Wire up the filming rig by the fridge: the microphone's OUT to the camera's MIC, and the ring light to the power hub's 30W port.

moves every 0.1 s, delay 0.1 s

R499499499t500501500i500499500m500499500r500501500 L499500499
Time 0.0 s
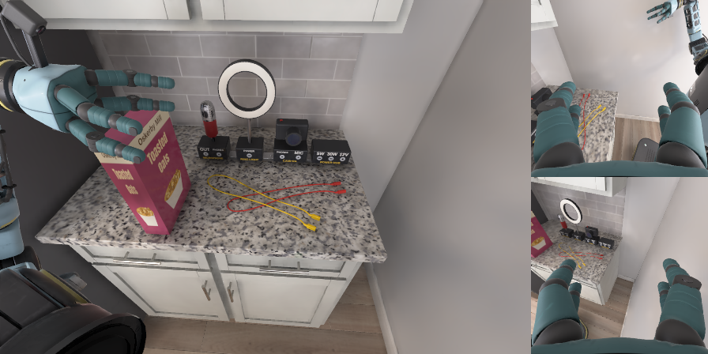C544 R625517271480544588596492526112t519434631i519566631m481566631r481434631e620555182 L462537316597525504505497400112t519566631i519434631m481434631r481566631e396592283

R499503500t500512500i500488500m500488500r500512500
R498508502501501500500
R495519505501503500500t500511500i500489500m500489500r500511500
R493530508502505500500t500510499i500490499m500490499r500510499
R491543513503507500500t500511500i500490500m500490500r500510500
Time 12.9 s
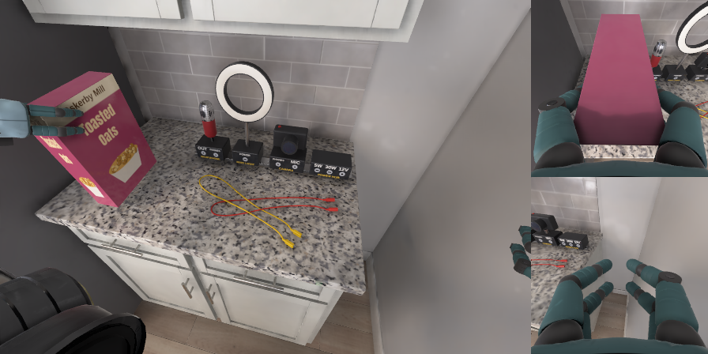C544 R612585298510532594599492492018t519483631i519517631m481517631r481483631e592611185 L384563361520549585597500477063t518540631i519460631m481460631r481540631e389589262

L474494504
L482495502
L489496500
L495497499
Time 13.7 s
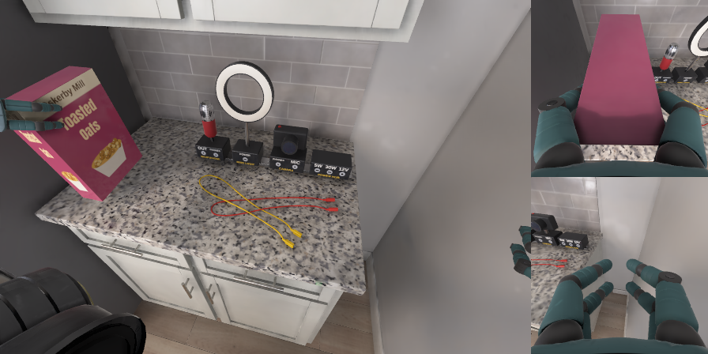C544 R612585298510532594599492492018t519483631i519517631m481517631r481483631e592611185 L374562363519548586597500478063t518540631i519460631m481460631r481540631e388587264

L501500498
L501503497501500500500
L501508497499500500500
L501513496498500500500
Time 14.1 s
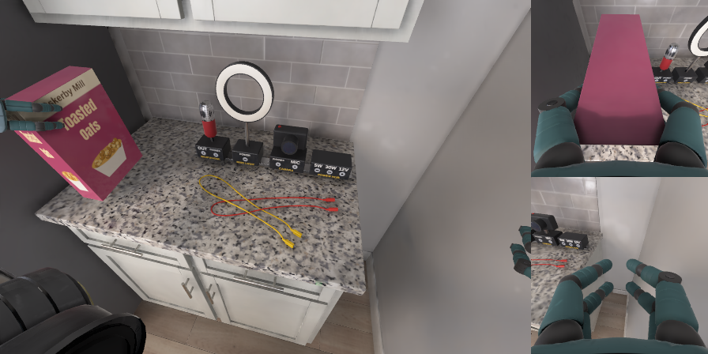C544 R612585298510532594599492492018t519483631i519517631m481517631r481483631e592611185 L374563363520548586597500478063t518540631i519460631m481460631r481540631e388587264

L501518496496500500500
L501521495496500501500
L501521495496500501500
L501519496
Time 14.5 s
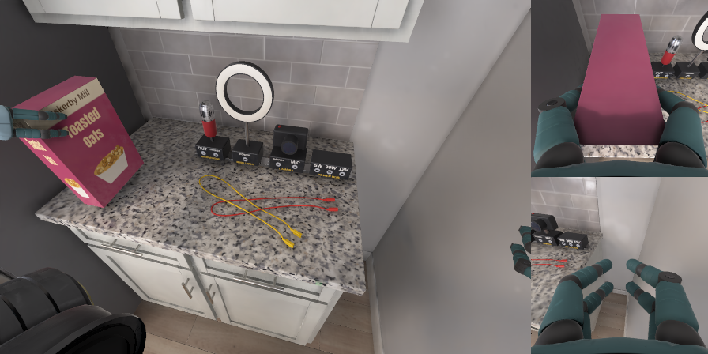C544 R612585298510532594599492492018t519483631i519517631m481517631r481483631e592611185 L374569363519552583597500478063t518540631i519460631m481460631r481540631e389589262

L501515496498500500500e501502493
L501511497
L501507497
L501505498500500500500t500489499i500519498m500519498r500481498
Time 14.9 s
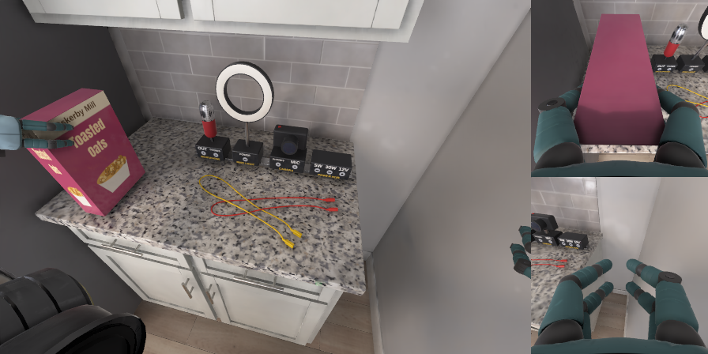C544 R612585298510532594599492492018t519483631i519517631m481517631r481483631e592611185 L374575362519554582597500478063t518540631i519460631m481460631r481540631e389589260

Lt500496500i500506500m500506500r500493500
Lt500501500i500499500m500499500r500501500
Lt500503500i500497500m500497500r500503500
Lt500505500i500495500m500495500r500505500
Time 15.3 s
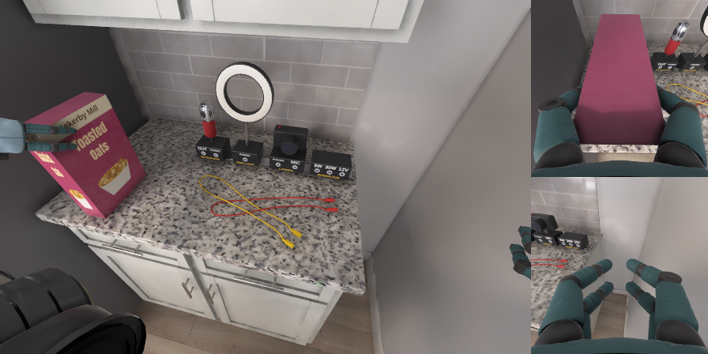C544 R612585298510532594599493492018t519483631i519517631m481517631r481483631e591611185 L374576362519555581597500478067t518541631i519458631m481458631r481542631e389590260

Lt500516500i500484500m500484500r500516500
Lt500517500m500486500
Lt500510500i500490500m500490500r500510500
Lt500501499i500497499
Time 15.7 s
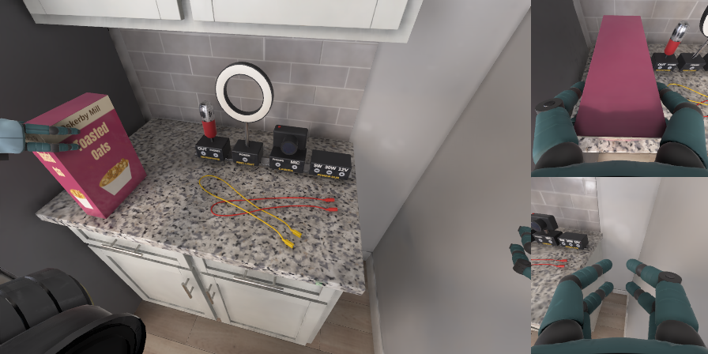C544 R612585298510532594599493492018t519483631i519517631m481517631r481483631e591611185 L374576362519554582597500478092t518555631i519447632m481447632r481553632e389590260

Lt500498500
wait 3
L500498497
L499496494
L498493489
